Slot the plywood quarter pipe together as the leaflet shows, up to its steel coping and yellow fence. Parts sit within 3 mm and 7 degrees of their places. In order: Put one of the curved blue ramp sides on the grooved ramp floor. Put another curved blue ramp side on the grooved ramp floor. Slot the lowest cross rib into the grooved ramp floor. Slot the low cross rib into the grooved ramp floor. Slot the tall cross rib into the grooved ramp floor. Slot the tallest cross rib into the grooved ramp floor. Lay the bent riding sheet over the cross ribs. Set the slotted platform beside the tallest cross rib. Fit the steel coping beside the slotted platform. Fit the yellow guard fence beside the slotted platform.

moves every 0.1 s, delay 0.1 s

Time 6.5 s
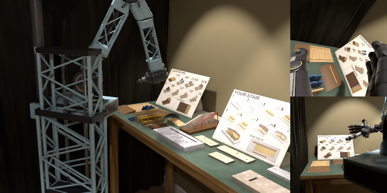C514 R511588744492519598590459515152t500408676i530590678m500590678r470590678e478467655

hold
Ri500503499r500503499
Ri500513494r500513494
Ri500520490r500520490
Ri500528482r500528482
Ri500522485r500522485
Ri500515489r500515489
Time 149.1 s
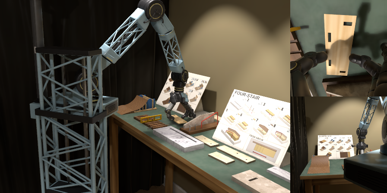C514 R553654728501600501593499536050t500462662i530606670m500535662r470607670e505488681

R500492500500505500500t500511496i500497502m500485494r500497502
R500482500500512500500i500496503m500484494r500497502
R500471500500520500500t500512495i500496502m500483493r500496502e481484496
R498466503500526500500e476481499
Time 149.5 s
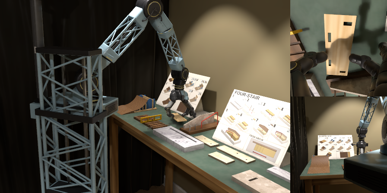C514 R553649728501600501597499525050t500462662i530603672m500535662r470603672e503486681

R495467507500529500500t500513495i500496502m500482493r500496502e474481505
R489474516499530500500t500514494i500497502m500481492r500497502e475485513
R483484524499531500500i500496502m500480492r500496502
R478493530499531500500
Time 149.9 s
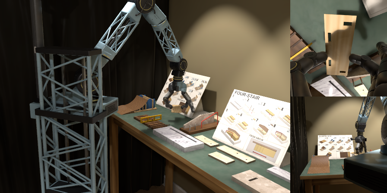C514 R550636732501600501598499483050t500462662i530599674m500535662r470599674e493479683

R475498534499530500500i500497501r500497502
R473499536499530500500
R473500537500530500500
R474500536500531500500
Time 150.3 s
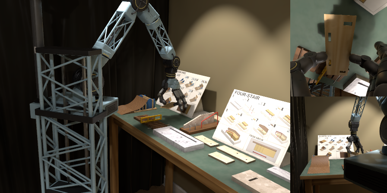C514 R540635746500600500581499441050t500462662i530596676m500535662r470596676e484477695

R474500536500531500500
R474500536500531500500
R473500536500530499500
R473499536500530499500e479503524
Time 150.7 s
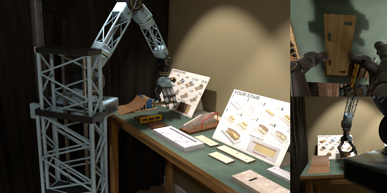C514 R529636761500600500547500412050t500462662i530595676m500535662r470596676e476478707

R473499536500531500500
R474499536500531500500
R474500536500531500500
R474500537501530499500i500499501
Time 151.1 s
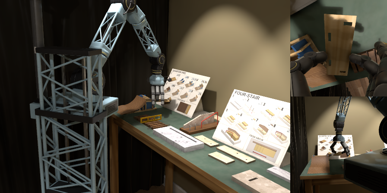C514 R518635777500600500504500400050t500462662i530595676m500535662r470596676e467479717

R474500536501530499500
R474500536500531500500
R473500536500531500500
R477500531500527500500
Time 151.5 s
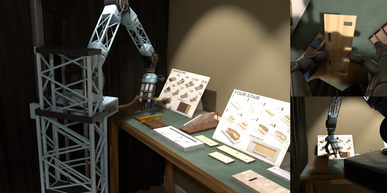C514 R507635792500600501460500408050t500462662i530595676m500535662r470596676e456482728

R483499522501519499500e468509522
R490500515501513499500e462511524
R490500514501511500500e459513525
R490499514500512500500e459516524
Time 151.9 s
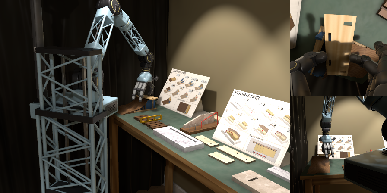C514 R500636801500600501437501423050t500462662i530595677m500535662r470596676e443486738

R491499514500512500500e456519525
R490500514500511500500e453524526
R490500514500511499500e450529527
R490500514500512499500e447535527
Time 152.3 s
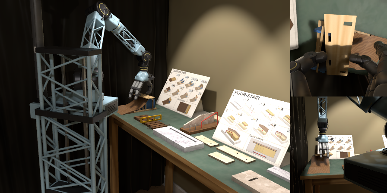C514 R496636807500600501424501434050t500462662i530595677m500535662r470596676e426494748

R490499515501512499500e445543528
R491500513501511500500e448549527
R492500511501508500500e454550524
R496499507500505500500e471534515
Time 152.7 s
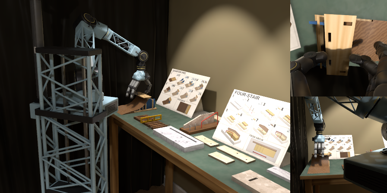C514 R492635812500600501415501448050t500462662i530595677m500535662r470596676e404510760

hold
R501500499500500500500
R501501499
hold
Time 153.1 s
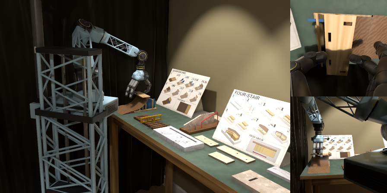C514 R491635813501600501413501450050t500462662i530594677m500535662r470596676e396519763

hold
hold
R500500499500501500500
hold
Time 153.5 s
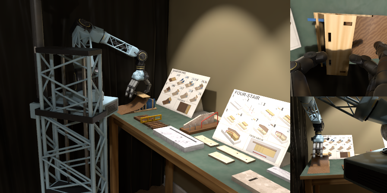C514 R491635814501600501413501450050t500462662i530594677m500535662r470596676e396519763

hold
R504501502499500501500
R510502505
R517503509498499502500e518513511
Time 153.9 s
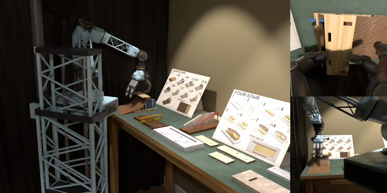C514 R492636814500600501413500451050t500462662i530595677m500535662r470596676e397519764

R520503511498499503500e522518514
R521505511497499503500e524520515
R520506510498499503500e522518513
R513505507e515513509
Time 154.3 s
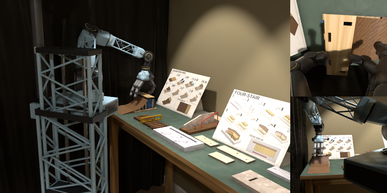C514 R500638818496600497414495450050t500462662i530594677m500535662r470596676e405526769

R507503504500500501500
hold
hold
R500500500
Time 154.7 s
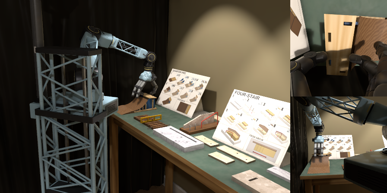C514 R503639819495600496414493450050t500462662i530594677m500535662r470596676e410530771

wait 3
R500500499
R500501499
R500502499
R500502499
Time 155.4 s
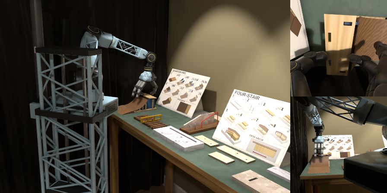C514 R503639819495600496414494450050t500462662i530594677m500535662r470596676e410530771

R500503499
hold
R499502499
R499502499500499499500t500515493m500481493
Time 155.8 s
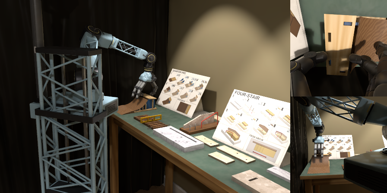C514 R502640819495600496414494450050t500462662i530594677m500535662r470596676e410530771

R498502499501499497500
R499501499503500495500
R499500499503500495500
R499499500502500496500
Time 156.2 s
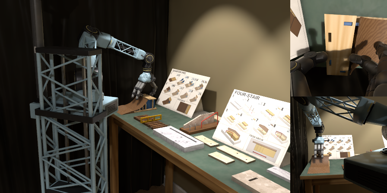C514 R502641819500600499414499449050t500462661i530594677m500535662r470596676e407530771

R500500500
R500500500501500499500
hold
hold
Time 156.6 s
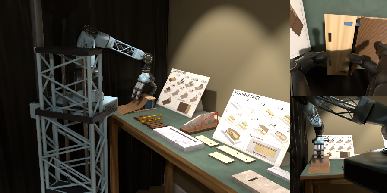C514 R502641819502600501414502449050t500462661i530594677m500535663r470596676e404529770

hold
hold
R500500500500500499500t500511496m500484495
Rt500504499m500494499
Rt500500501m500500501
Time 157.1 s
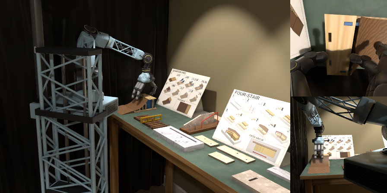C514 R502641819503600501414503449050t500462661i530594677m500535663r470596676e404529770

R500500499m500501501
Rt500499501m500502502
Rt500499502m500502503
Rt500498503m500503505
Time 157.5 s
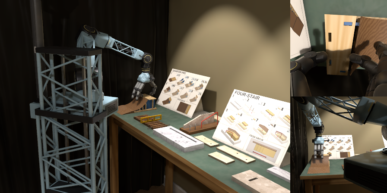C514 R502641819503600501414503449051t500462662i530594677m500536664r470596676e403529770

hold
Rm500504504
hold
Rm500505504
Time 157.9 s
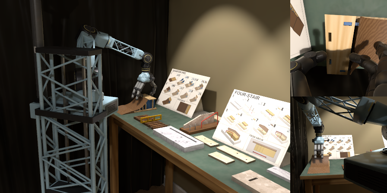C514 R502640819503600500414503449053t500460665i530595677m500536667r470596676e403529770

Rm500506503
R500502500t500499500
R500501500t500499501m500507503
R500499500m500508503
R499497500
R499494500
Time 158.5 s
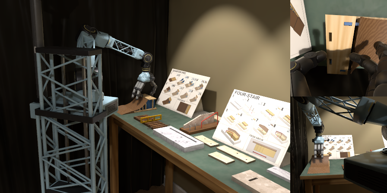C514 R502640819503600500414503449055t500459666i530594677m500537669r470596676e404528770

R499489500m500506500
R500484500i500502499m500501499r500502499
R500479499i500516492m500497498r500515491
R500479499t500500499i500522487m500496498r500521487e497492495
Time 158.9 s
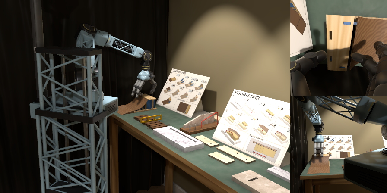C514 R502635819503600501414503449062t500458667i530595676m500544670r470596676e403526769

R500486500i500522486r500522486e498496497
Ri500515488r500515490e499499499
Ri500510492r500509493
Rr500504496
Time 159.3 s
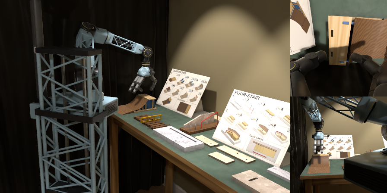C514 R502630819503600501414503449058t500459666i530620662m500540668r470620661e402524767

Rt500499500i500505495r500503497
Rt500488504i500502497m500511504r500502498
Rt500462507i500502498m500537507r500505495
Rt500437498i500500498m500561500r500504496
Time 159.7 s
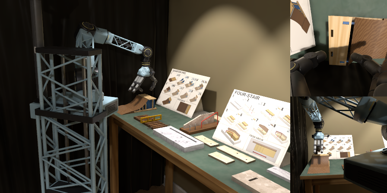C514 R502630819503600501414503449061t500457666i530621660m500542669r470621661e402524767

Rt500434487i500497500m500559492r500499499
Rt500455485i500498499m500541487r500500498
Rt500475487i500499499r500501498
Rm500512493
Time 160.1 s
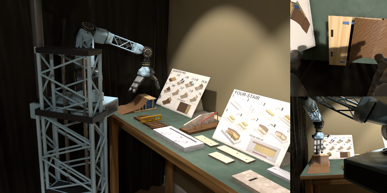C514 R502630819503600501414503449152t500391663i530618661m500607667r470618663e402524767

Rr500500498
hold
Rr500499500
R501500499t500502502i500498501m500498501r500498501
